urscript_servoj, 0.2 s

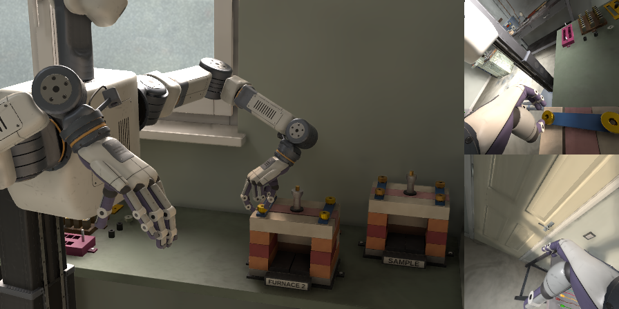R joints 99 89 -65 125 -92 88 -145, 418 -386 490, 0 0 -100, 100 0 0, 96, tips 15 -12 123, 21 106 124, 4 106 125, -13 107 122, -28 104 102. L joints 64 90 -85 106 114 -92 -128, 292 436 210, 0 0 -100, 77 64 0, 24, tips 5 -35 120, 24 -74 125, 7 -73 126, -10 -41 62, -22 -40 57. Torso joints 819. Base. Camera 929 -1181 896, -39 87 -30, 91 41 0
servoj([1.7303, 1.5568, -1.1313, 2.1750, -1.6024, 1.5370, -2.5227]) # right
rq_move(0) # right
set_thumb([0.015, -0.012, 0.123]) # right
set_index([0.021, 0.106, 0.124]) # right
set_middle([0.004, 0.106, 0.125]) # right
set_ring([-0.013, 0.107, 0.122]) # right
set_little([-0.028, 0.104, 0.102]) # right
servoj([1.1231, 1.5678, -1.4809, 1.8500, 1.9969, -1.6101, -2.2363]) # left
rq_move(192) # left
set_thumb([0.005, -0.035, 0.120]) # left
set_index([0.024, -0.074, 0.125]) # left
set_middle([0.007, -0.073, 0.126]) # left
set_ring([-0.010, -0.041, 0.062]) # left
set_little([-0.022, -0.040, 0.057]) # left
set_torso([0.819])
set_base([0.000, 0.000, 0.0000])

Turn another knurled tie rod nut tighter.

servoj([1.7307, 1.5616, -1.1308, 2.1741, -1.5993, 1.5355, -2.5275]) # right
servoj([1.1195, 1.5681, -1.4860, 1.8439, 1.9922, -1.6022, -2.2334]) # left
rq_move(99) # left
set_thumb([0.020, -0.001, 0.124]) # left
set_index([0.024, -0.075, 0.125]) # left
set_middle([0.006, -0.075, 0.125]) # left
set_ring([-0.010, -0.041, 0.064]) # left
set_little([-0.022, -0.040, 0.058]) # left
set_base([0.000, 0.000, 0.0003])
